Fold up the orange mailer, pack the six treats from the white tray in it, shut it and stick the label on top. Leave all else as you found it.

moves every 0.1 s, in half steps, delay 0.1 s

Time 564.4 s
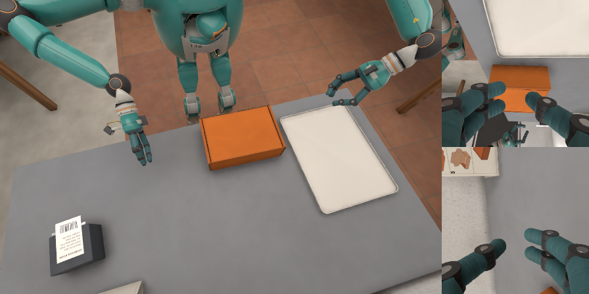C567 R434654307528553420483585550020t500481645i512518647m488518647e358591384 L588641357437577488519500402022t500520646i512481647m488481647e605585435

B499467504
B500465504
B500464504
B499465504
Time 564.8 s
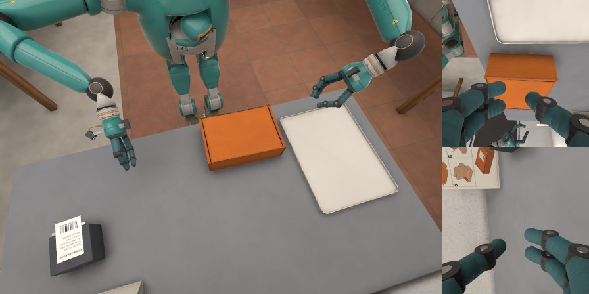C567 R421654303529553420482585550020t500481645i512518647m488518647e345591379 L574641355437577487521500402022t500520646i512481647m488481647e591585433

B499466503
B500469503
B500472503
B500475503
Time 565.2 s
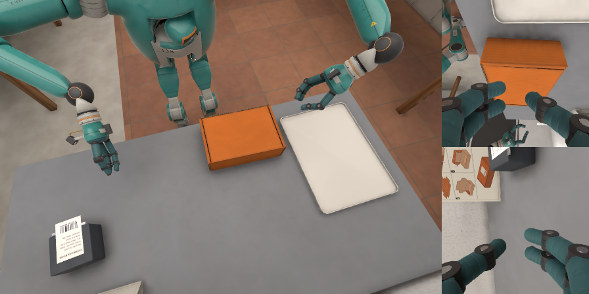C567 R408654299530553421482585550020t500481645i512518647m488518647e331591374 L561641352437577486522500402022t500520646i512481647m488481647e577585431

B500479502
B500485502
B500490501
hold
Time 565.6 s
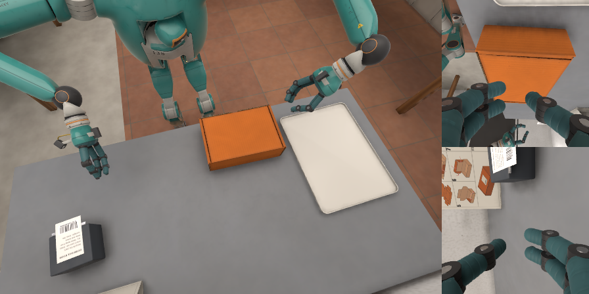C567 R401654297531553421481585550020t500481645i512518647m488518647e323591371 L553641351438577486522500403022t500520646i512481647m488481647e569585429

hold
hold
hold
hold
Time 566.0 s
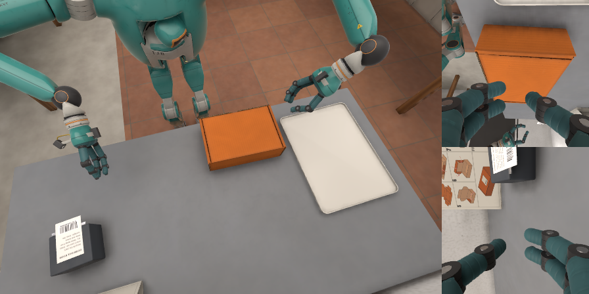C567 R401654297531553421481585550020t500481645i512518647m488518647e322591371 L554641351437577486522500402022t500520646i512481647m488481647e568585429

R461492486
R425482474
R409478472
R409480472
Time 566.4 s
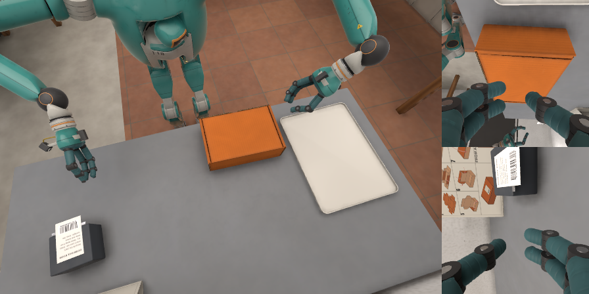C567 R391651293530553421481585550020t500481645i512518647m488518647e318589376 L553641351437577486522500402022t500520646i512481647m488481647e568585429

R411480470
R415482470
R430496467
R452516462
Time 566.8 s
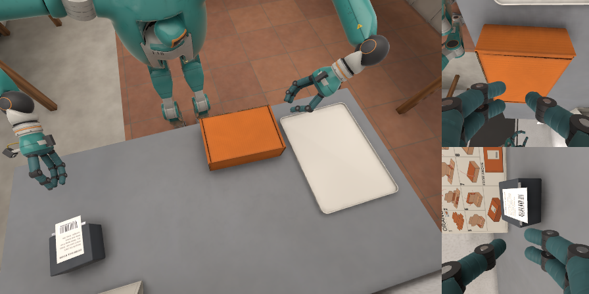C567 R372648286531553421482585549020t500481645i512518647m488518647e312585385 L553641351437577486522500403022t500520646i512481647m488481647e568585429

R482542455
R504556454
R509540470
hold
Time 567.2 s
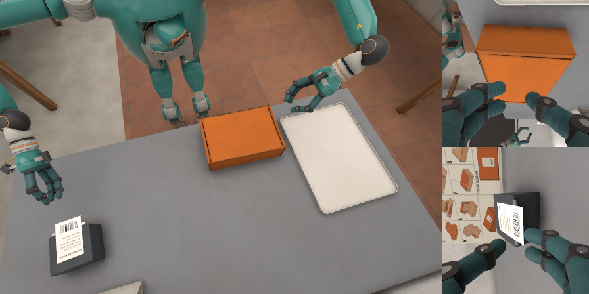C567 R369657277531553421481585550020t500481645i512518647m488518647e315589380 L553642351437577486522500403022t500520646i512481647m488481647e568585429

hold
R500500502
R502504496t500497500i500503500m500503500
R511518483
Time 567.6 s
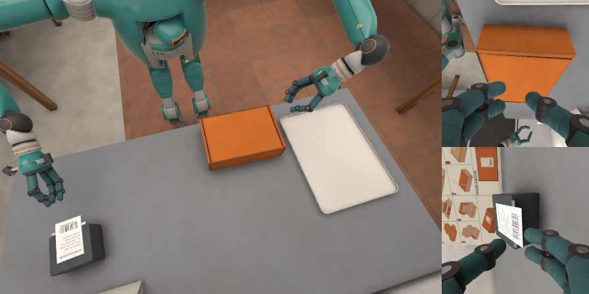C567 R369657277531553421482585549020t500481645i512518647m488518647e315591378 L553641351437577486522500402022t500520646i512481647m488481647e567585429

R519532471500498500500t500499500i500501500m500502500e515536475
R524536465e517550471
R522534467e519544473
R516522467500500500500e521532475
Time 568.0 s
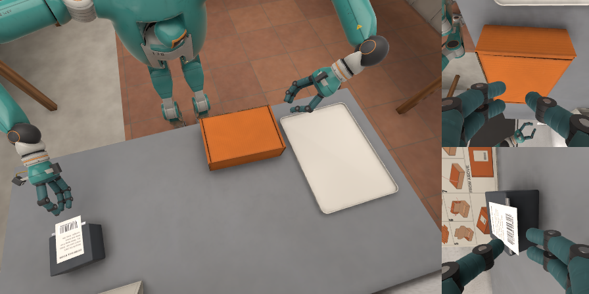C567 R373663270532553421481585549024t500479645i512520647m488520647e318598373 L553641351437577486522500402022t500520646i512481647m488481647e568586429

R513524471e519530479
R511516473e519526479
R509514474e517522483
R507506484
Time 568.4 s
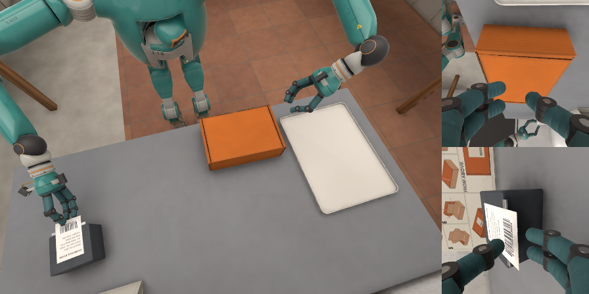C567 R376668264532553421481585550024t500479645i512520647m488520647e323604368 L553642351437577486522500403022t500520646i512481647m488481647e568585429

R502504496
hold
R500500500t500504500i500495500m500495500
Ri500494500m500494500
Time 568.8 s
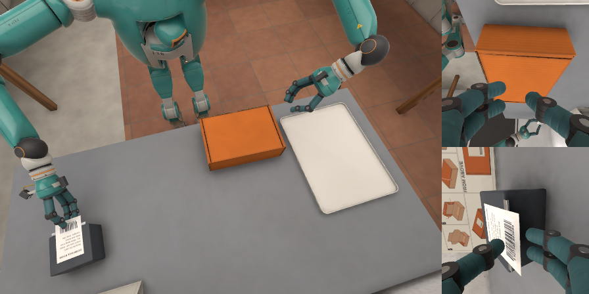C567 R376669262532553421481585549023t500479645i512520647m488520647e324606367 L553641351437577486522500402022t500520646i512481647m488481647e568585429

Rt500505500i500494499m500494499
Rt500505500i500494499m500494499
Rt500504500i500495500m500494500
Rt500505500i500496500
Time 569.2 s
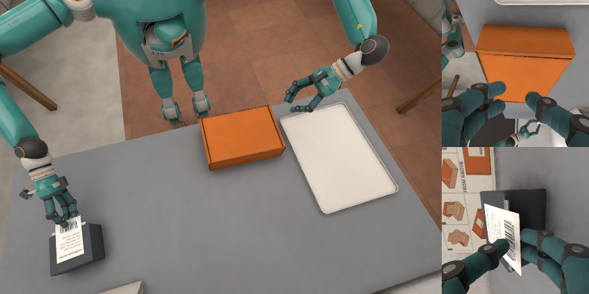C567 R376669262532553421481585549010t500485645i512512646m488513646e324606367 L553641351437577486522500403022t500520646i512481647m488481647e568585429

Rt500505500i500495500m500495500
Rt500505500i500495500m500495500
Rt500505500i500495500m500495500
Rt500501500i500499500m500499500
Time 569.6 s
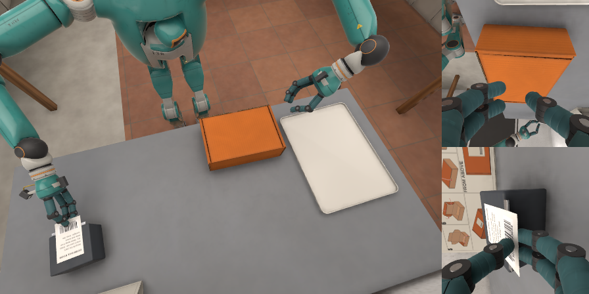C567 R376669262532553421481585549000t500490646i512508647m488508647e324606367 L553641351437577486522500402022t500520646i512481647m488481647e568585429

Rt500511494i500492495m500491495
Rt500522487i500483491m500483491
Rt500528481i500478487m500478487
Ri500479488
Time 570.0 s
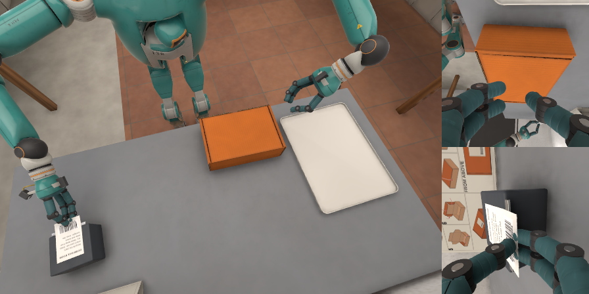C567 R377668262532553421481585549000t500493644i512506646m488505646e324606367 L553641351437577486522500403022t500520646i512481647m488481647e568585429

Ri500479488
Rt500526483m500479488
hold
R498500506
R493490516
